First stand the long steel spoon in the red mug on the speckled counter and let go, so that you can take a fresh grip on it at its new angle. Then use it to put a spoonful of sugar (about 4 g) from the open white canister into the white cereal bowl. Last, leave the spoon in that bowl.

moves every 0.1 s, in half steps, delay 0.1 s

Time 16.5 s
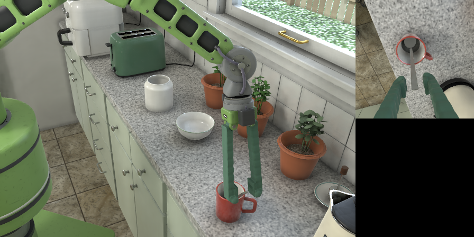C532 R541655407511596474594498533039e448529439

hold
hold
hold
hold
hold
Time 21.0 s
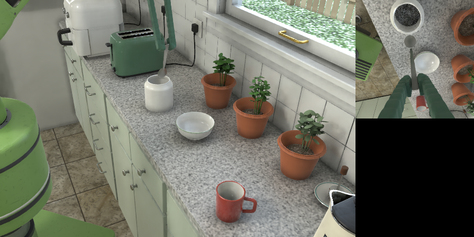C532 R487614550517587454593501536013e414523513

R483502547498500498500
R490502529
R495502513
hold
hold
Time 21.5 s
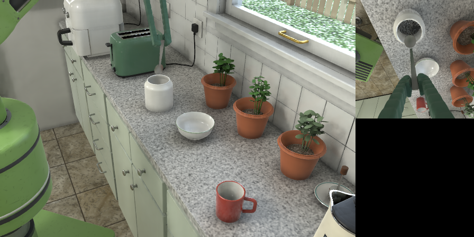C532 R484615560518586452593501536013e413532521

R500508500
R500522502498500498500
R499540504495500497500
R497554507493500497500
R497560507493498497500
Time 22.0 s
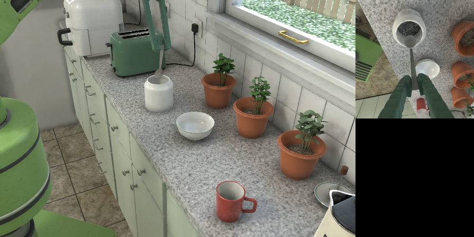C532 R483621560519585450593500536013e413534523

R497564507493498497500
R495564507493500497500
R498562509493500497500
R497558507495500497500
R497552505497500497500
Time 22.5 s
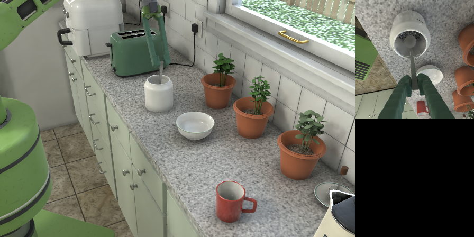C532 R482638562521580444593501536013e414546530

R499542504
R499536504
R498528502502500502500
R498522500505500503500
R500514502511498504500
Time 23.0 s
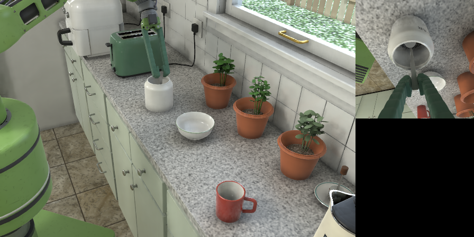C532 R482648563521580444593500536013e414553532

R502510500516500507500
R500512500518500506500
R500512500518500506500
R498512502518500506500
R500512500518500506500
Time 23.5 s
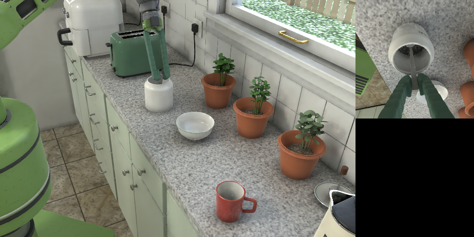C532 R482651563517588456593500536013e415543527

R500512500516500507500
R498512502516500507500
R498512502516500507500
R500510502514500507500
R500508502511500506500
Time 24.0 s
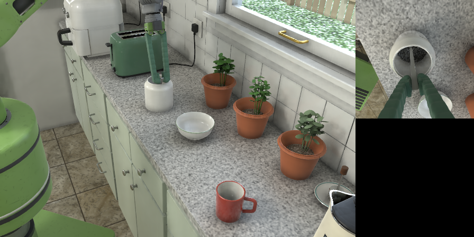C532 R482655563511595470593501536013e417536521

R500506502509500502500
R500502500506500501500
R500496500504500501500
R502494498502500502500
R501490496504500501500
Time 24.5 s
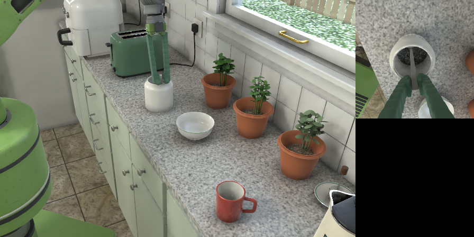C532 R482655563509597476593500537013e418532518

R501490496
R502494498502500502500
R500502500
R499506504
R497508507
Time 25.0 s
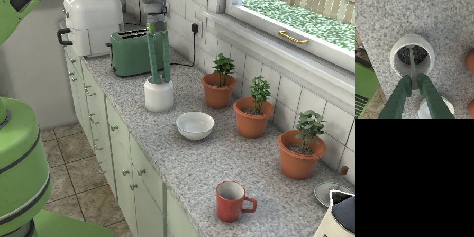C532 R482654563508597477593500536013e418530516

R497508507
R498504502500500500500
R500500500
R502498498502500502500
R503494493507500503500
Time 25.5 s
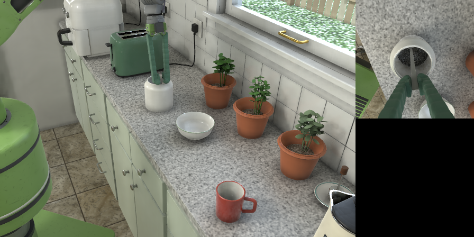C532 R482655563508597477593500536013e418532517

R504490489511500504500
R505488487513500503500
R505488487513500505500
R505490487514500507500
R503492487514500507500
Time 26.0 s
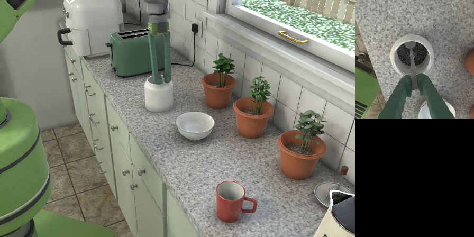C532 R483653560505599488593500537013e419525511

R503492487513502505500
R504492489513500505500
R506494489513500505500
R506496489513500505500
R504496489513500505500
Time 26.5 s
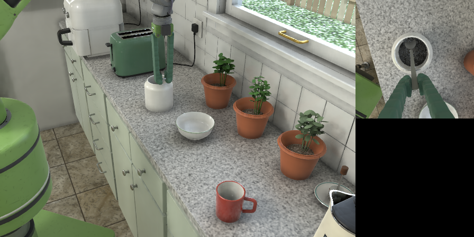C532 R484651557500600500593500536013e421520503

R502496489513500505500
R504498491513500505500
R504500489513500505500
R504500491513500505500
R504500491513500505500
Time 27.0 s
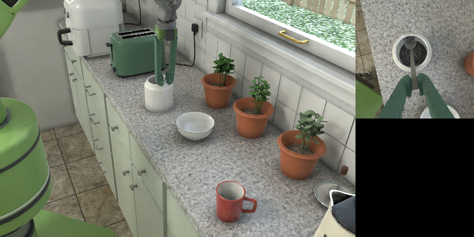C532 R485651554495599513593500536013e423517496

R504500491515500505500
R504502489516500507500
R502502489516500507500
R504504491516500507500
R504504491516500507500
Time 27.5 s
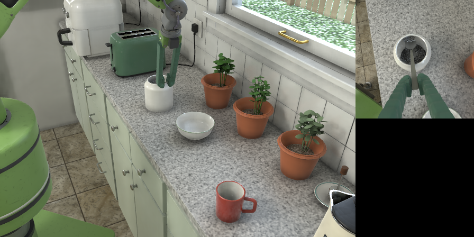C532 R486651552489596527593500536013e427516490

R502506489516500507500
R504506489517500504500
R504506489517500504500
R506504489516500507500
R506506489516500507500
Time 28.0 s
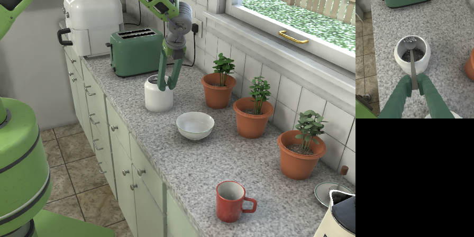C532 R487653549484590541593500536013e432518483

R504508489516500507500
R502508489518500506500
R504508491518500506500
R503510493518500506500
R503510493520500506500
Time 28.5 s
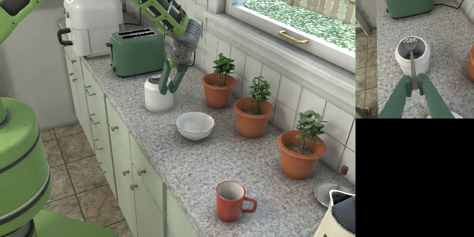C532 R489655546478581554593500537013e438522478

R501512496522502508500
R502510498522502510500
R502508498520500508500
R500504500518500506500
R500502500513500503500
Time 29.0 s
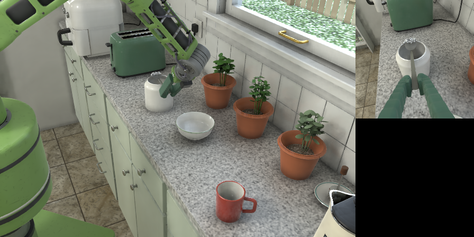C532 R489657545473568568593500536013e446531472

R500502500509500502500
hold
hold
hold
hold
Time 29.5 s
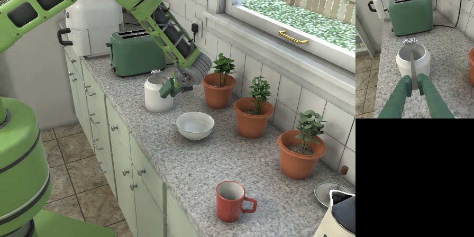C532 R489658545472564572593500536013e448534470

hold
R501500496
R502500491500502500500
R503502483500506500500
R503502477500508500500
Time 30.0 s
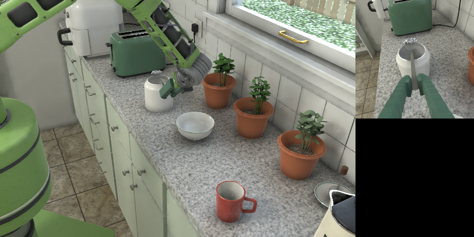C532 R489658544473564572594500535013e448534470

R505500468500510500500
R508502461500510500500
R508502453500514500500
R510502449500516502500
R512504440500518500500
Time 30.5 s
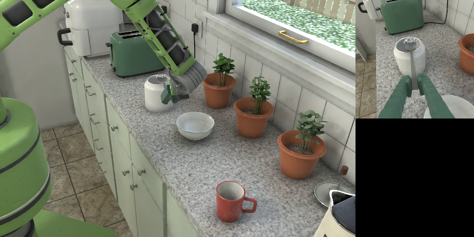C532 R491658534482564575597500524013e448530463

R513504436500520500500
R512504432500522500500
R513504428500524500500
R513504428500524500500
R514506430500524500500
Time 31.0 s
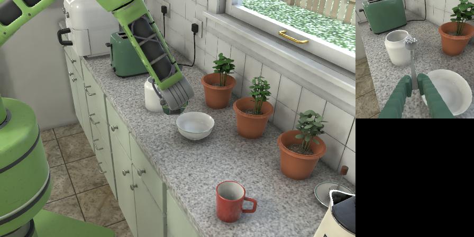C532 R495659515498563578600499503013e446526451

R514504434500524502500
R517504435500524502500
R515508437500524500500
R513510444500522500500
R511514455498518500500
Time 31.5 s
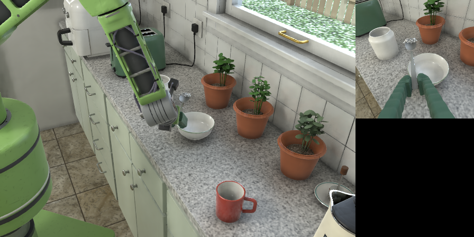C532 R499661497516562577598500480013e443523440

R509520465498514500500
R507524474498510500500
R504526483500508500500
R502524489500506500500
R501524494498504500500
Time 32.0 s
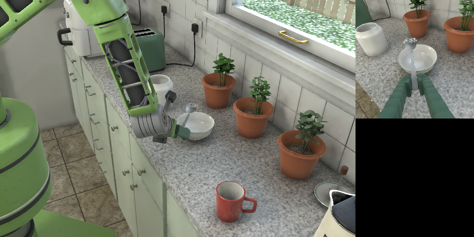C532 R501667489524563574595500469013e444526435

R501520496
R502516498
R500512500
R500508500
hold
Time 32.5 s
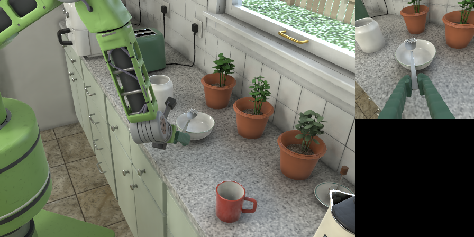C532 R501672489524563573595500468013e447529434

hold
hold
R500498500498500500500
R500496500494500501500
R498492498487500505500
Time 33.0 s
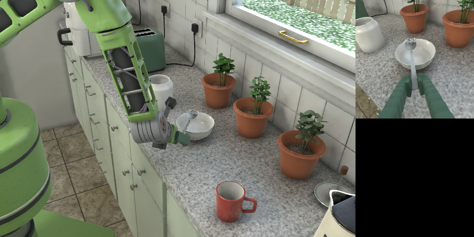C532 R501672489524564573595500468013e447529434

R496490499481500506500
R496486499475500509500
R494482501470500513500
R495480503466500513500
R497480505466500511500
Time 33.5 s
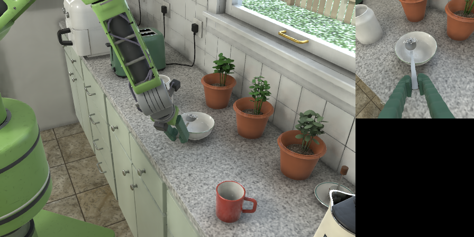C532 R500668488518580557595501468013e440518443

R500478508466500511500
R501476512466500511500
R501474516466500511500
R502476518468500513500
R506478519468500513500
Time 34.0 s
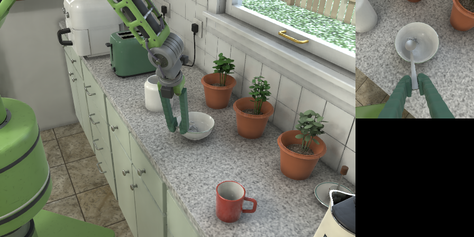C532 R500661492509596528595500468013e431509458

R508484517471500510500
R512500510486502503500
R516518501503502497500
R518528496513500495500
R518532498517500494500
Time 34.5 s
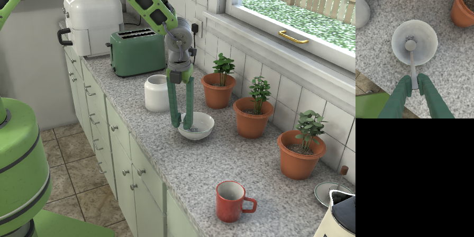C532 R503661495505599516595500468013e431511467

R516526499515500495500
R512520497511500496500
R510514498507500496500
R506510499505500497500
hold
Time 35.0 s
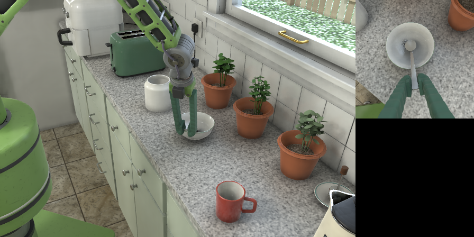C532 R507667494508596526595500468013e436515462

hold
hold
hold
hold
hold
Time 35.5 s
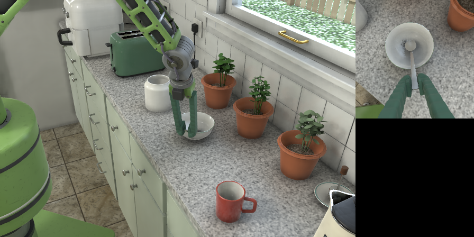C532 R507668494509596527595500468013e437516462

R500500502500500500540
R500500500500500500540
R500500500500500500540
R500500500500500500540
R500500500500500500540
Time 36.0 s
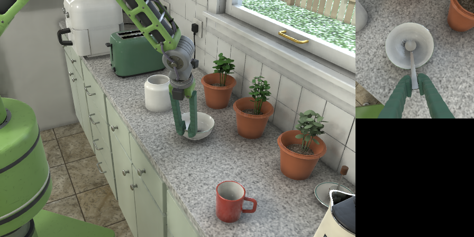C532 R507668494509596527595500468015e437516462

R500500500500500500540
R500500500500500500534
hold
hold
hold
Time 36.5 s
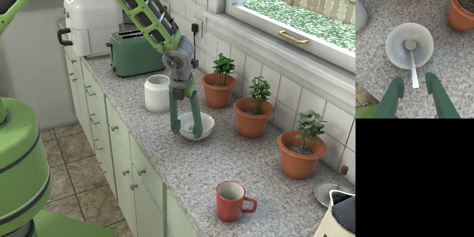C532 R507668494509596527595500468057e437516462

hold
hold
hold
hold
R500498500
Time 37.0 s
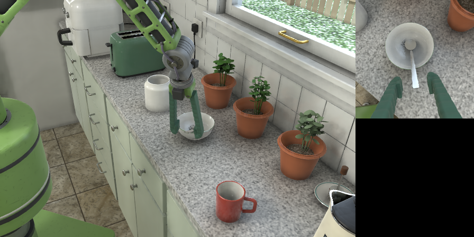C532 R507668494509596527595500468060e437516462

R500492498
R499484494
R496474493502500500500
R496462489504500499500
R495450485508500498500
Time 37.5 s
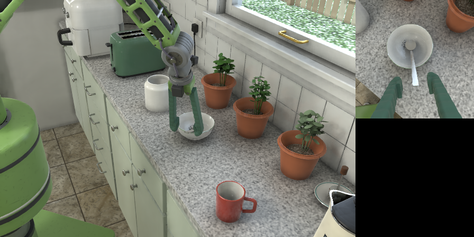C532 R506663493509596528595500468060e435513461

R494440481512500497500
R493436477517500494500
R491436475523500493500
R488436474529500492500
R491440475529500492500
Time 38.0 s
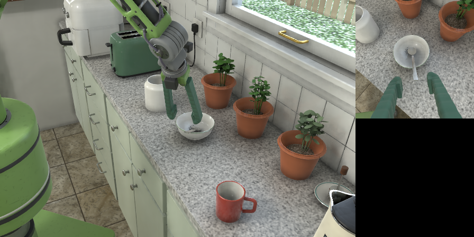C532 R504647487515590542595500468060e426504452

R493450479525500493500
R495462485521498493500
R498474490515498495500
R499486494508500498500
hold
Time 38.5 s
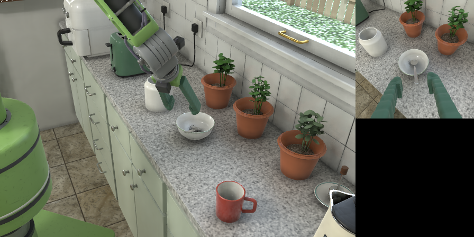C532 R503635482520579559595500468060e420501442

R500500500
hold
hold
hold
hold
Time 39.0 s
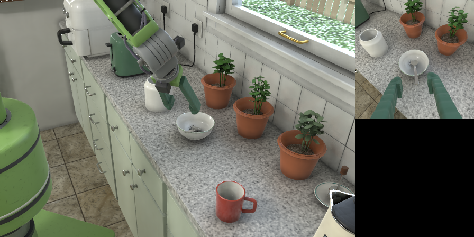C532 R503635482520578559595500468060e420501442

hold
hold
hold
hold
hold
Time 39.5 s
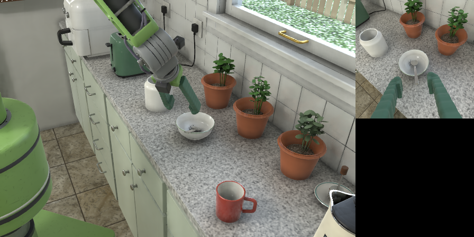C532 R503635482520578559595500468060e420501442

hold
hold
hold
hold
hold
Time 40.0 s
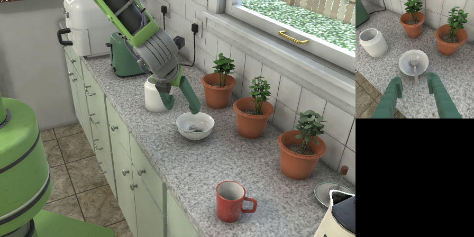C532 R503635482520578559595500468060e420501442

done
